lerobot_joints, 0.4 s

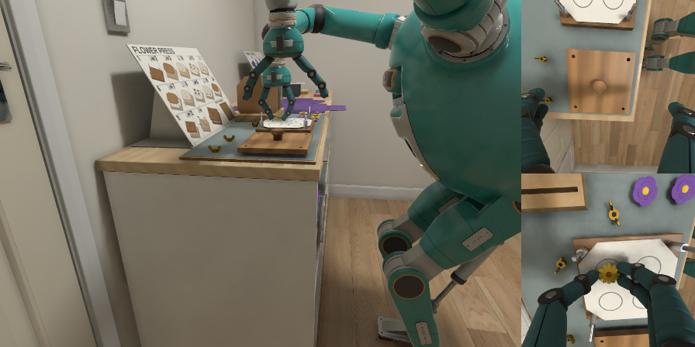R joints 127 52 -92 103 104 -77 -105, 480 -62 850, -3 -1 -100, -100 -1 3, 25, tips 0 -22 145, 12 20 146, -12 20 147. L joints 144 81 -102 124 -65 75 -113, 418 178 933, -1 -9 -100, -100 -1 1, 126, tips 0 91 135, 12 -90 136, -12 -90 136. Torso joints 366. Base. Camera 295 923 1016, 23 -91 -34, -97 -23 -4
{"right_j1.pos": 126.8, "right_j2.pos": 51.9, "right_j3.pos": -92.1, "right_j4.pos": 103.4, "right_j5.pos": 103.5, "right_j6.pos": -77.4, "right_j7.pos": -104.5, "right_grip.pos": 20, "right_thumb_x.pos": 0.0, "right_thumb_y.pos": -21.7, "right_thumb_z.pos": 145.3, "right_index_x.pos": 11.5, "right_index_y.pos": 20.3, "right_index_z.pos": 146.4, "right_middle_x.pos": -11.5, "right_middle_y.pos": 20.3, "right_middle_z.pos": 146.7, "left_j1.pos": 143.8, "left_j2.pos": 81.2, "left_j3.pos": -102.2, "left_j4.pos": 123.9, "left_j5.pos": -65.4, "left_j6.pos": 75.0, "left_j7.pos": -113.2, "left_grip.pos": 100, "left_thumb_x.pos": 0.0, "left_thumb_y.pos": 90.6, "left_thumb_z.pos": 135.4, "left_index_x.pos": 11.5, "left_index_y.pos": -89.9, "left_index_z.pos": 136.4, "left_middle_x.pos": -11.5, "left_middle_y.pos": -89.6, "left_middle_z.pos": 136.2, "t1.pos": 366.0, "forward.pos": 0.0, "left.pos": 0.0, "turn_left.pos": 0.0}

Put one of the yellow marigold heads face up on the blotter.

{"right_j1.pos": 126.8, "right_j2.pos": 51.9, "right_j3.pos": -92.1, "right_j4.pos": 103.4, "right_j5.pos": 103.5, "right_j6.pos": -77.4, "right_j7.pos": -104.5, "right_grip.pos": 22, "right_thumb_x.pos": 0.0, "right_thumb_y.pos": -23.5, "right_thumb_z.pos": 145.5, "right_index_x.pos": 11.5, "right_index_y.pos": 22.2, "right_index_z.pos": 146.4, "right_middle_x.pos": -11.5, "right_middle_y.pos": 22.2, "right_middle_z.pos": 146.7, "left_j1.pos": 143.8, "left_j2.pos": 81.2, "left_j3.pos": -102.2, "left_j4.pos": 123.9, "left_j5.pos": -65.4, "left_j6.pos": 75.0, "left_j7.pos": -113.2, "left_grip.pos": 100, "left_thumb_x.pos": 0.0, "left_thumb_y.pos": 90.8, "left_thumb_z.pos": 135.3, "left_index_x.pos": 11.5, "left_index_y.pos": -88.9, "left_index_z.pos": 136.7, "left_middle_x.pos": -11.5, "left_middle_y.pos": -89.7, "left_middle_z.pos": 136.1, "t1.pos": 366.0, "forward.pos": -0.1, "left.pos": -0.1, "turn_left.pos": 0.0}
